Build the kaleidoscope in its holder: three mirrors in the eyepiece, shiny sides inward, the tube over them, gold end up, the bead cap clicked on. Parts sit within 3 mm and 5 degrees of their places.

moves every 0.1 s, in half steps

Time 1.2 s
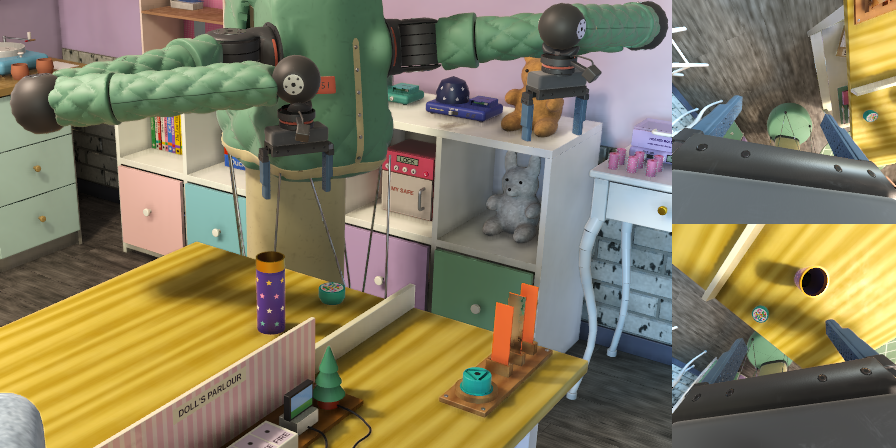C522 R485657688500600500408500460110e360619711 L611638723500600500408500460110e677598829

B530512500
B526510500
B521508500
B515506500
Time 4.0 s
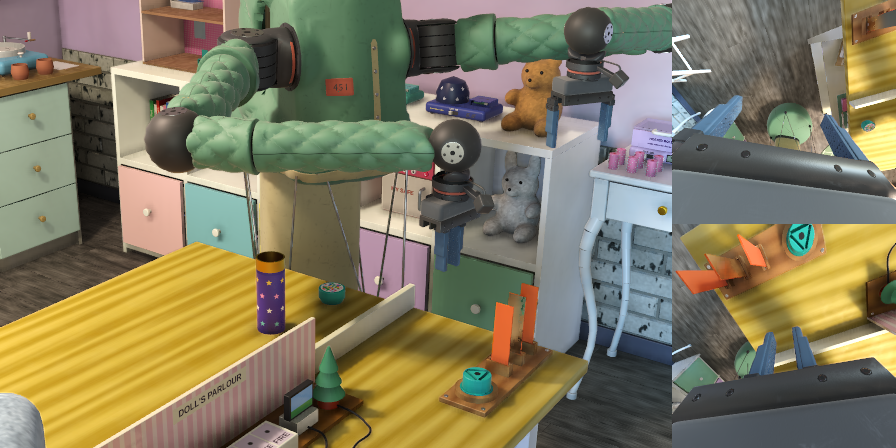C522 R553675642499600501431500427024e429626678 L620638714500600500408500460110e688597820

R588522445498482499500
R585520445498484499500
R576520451498486499500
R557514463498488499500
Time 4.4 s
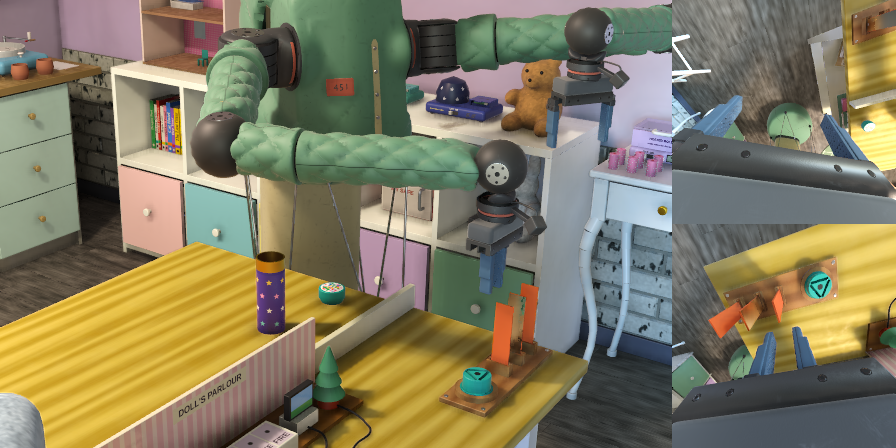C522 R570680631499600501440500420024e450627677 L620638714500600500408500460110e688597820

R541508474498490499500
R519500486
hold
hold
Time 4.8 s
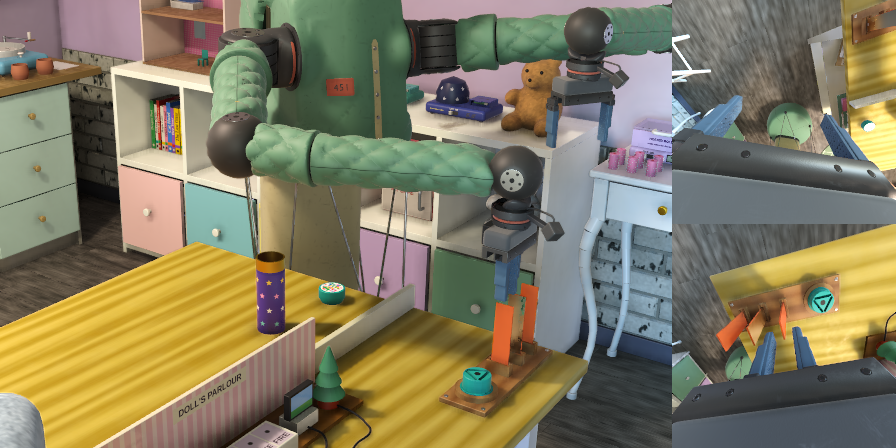C522 R574681628500600500443500418024e457627677 L620638714500600500408500460110e687597820

hold
hold
hold
R496496502
hold
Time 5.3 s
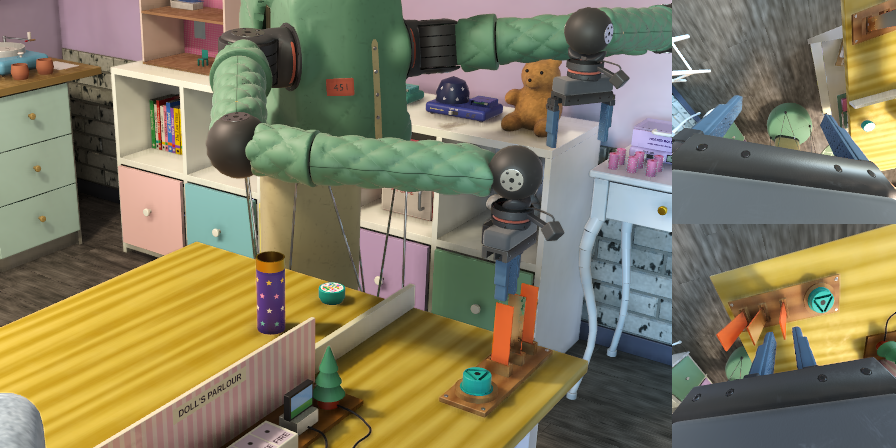C522 R574680628500600500443500418024e457627677 L620638714500600500408500460110e688597820

R494494501
hold
hold
hold
R499514502
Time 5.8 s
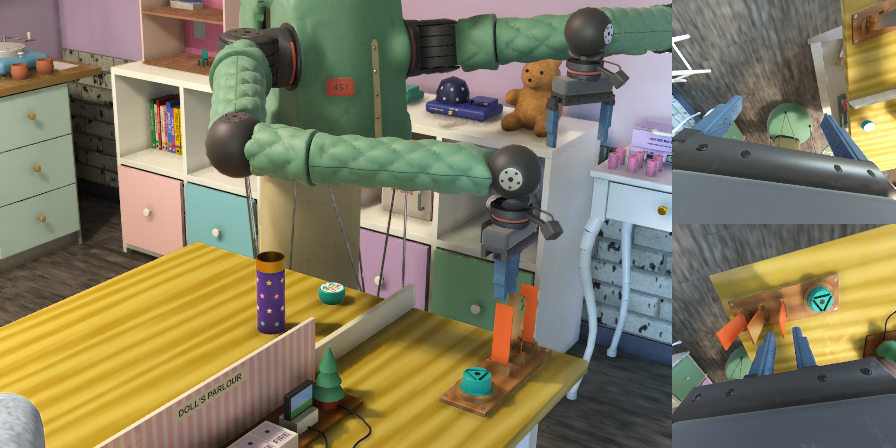C522 R574680628500600500443500418024e456627677 L620638714500600500408500460110e688597820

R499528502
R497536501
R497528501
R497518501
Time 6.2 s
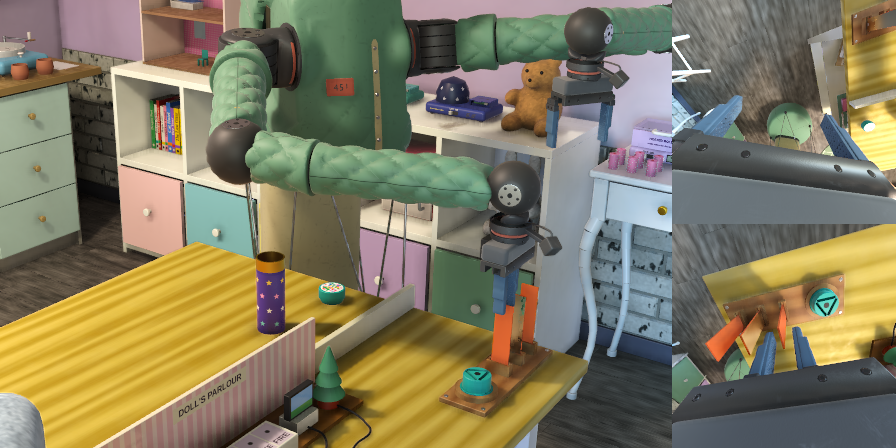C522 R574687628500600500443500418024e457630677 L620638714500600500408500460110e688597820

hold
hold
R499496502498500499476
hold
